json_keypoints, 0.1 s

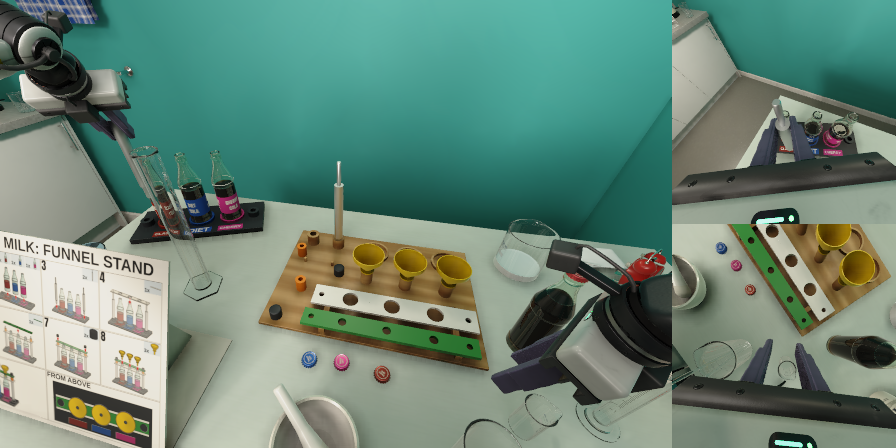R 384 -189 121, 18 20 -96, 74 -67 0, 42. L 642 599 310, 60 38 -71, 54 -84 0, 21. Base. Head 12 38. Camera 154 18 524, 77 16 -62, 21 -98 0
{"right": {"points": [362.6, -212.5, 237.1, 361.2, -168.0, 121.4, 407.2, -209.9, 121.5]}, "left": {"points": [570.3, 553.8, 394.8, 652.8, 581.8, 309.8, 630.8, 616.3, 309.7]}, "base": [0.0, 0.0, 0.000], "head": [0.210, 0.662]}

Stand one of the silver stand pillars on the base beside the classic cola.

{"right": {"points": [362.7, -212.4, 237.2, 361.2, -167.9, 121.5, 407.3, -209.8, 121.6]}, "left": {"points": [574.0, 600.8, 370.8, 652.9, 635.8, 285.8, 634.2, 662.5, 285.7]}, "base": [-0.2, 0.0, 0.000]}
